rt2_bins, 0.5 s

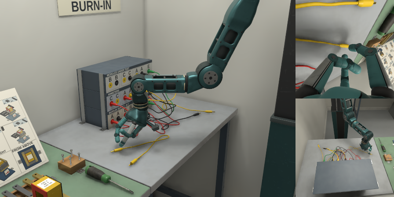R 434 286 886, 26 53 -81, 36 73 59, 30, tips 0 29 106, 18 10 153, -17 10 152. Base. Camera -256 1079 1441, 55 -77 -34, -82 -58 -1

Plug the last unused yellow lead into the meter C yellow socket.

0 128 128 109 128 128 128 204 128 128 128 128 128 128 128 128 128 128 128 128
